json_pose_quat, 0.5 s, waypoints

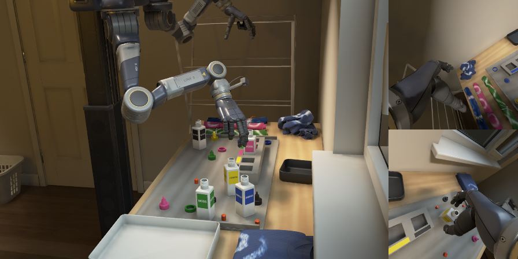R 468 -261 181, 0 1 -100, 59 -80 0, 61, tips 15 9 124, 24 85 126, 7 84 125, -10 40 66, -21 39 60. L 409 349 449, 0 0 -100, -100 0 0, 96, tips 15 12 123, 23 -106 124, 6 -106 125, -10 -40 66, -21 -39 60. Base. Camera 652 -1601 674, -22 92 -32, 97 22 -5
{"right": {"position": [0.468, -0.261, 0.181], "rotation": [0.003, -0.950, -0.313, -0.002], "gripper": 0.061, "thumb": [0.015, 0.009, 0.124], "index": [0.024, 0.085, 0.126], "middle": [0.007, 0.084, 0.125], "ring": [-0.010, 0.040, 0.066], "little": [-0.021, 0.039, 0.060]}, "left": {"position": [0.409, 0.349, 0.449], "rotation": [0.001, 0.707, -0.707, 0.000], "gripper": 0.096, "thumb": [0.015, 0.012, 0.123], "index": [0.023, -0.106, 0.124], "middle": [0.006, -0.106, 0.125], "ring": [-0.010, -0.040, 0.066], "little": [-0.021, -0.039, 0.060]}, "base": [0.000, 0.000, 0.000]}

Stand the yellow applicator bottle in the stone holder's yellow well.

{"right": {"position": [0.461, -0.314, 0.138], "rotation": [0.001, -0.981, -0.195, 0.000]}, "left": {"position": [0.408, 0.350, 0.449]}}
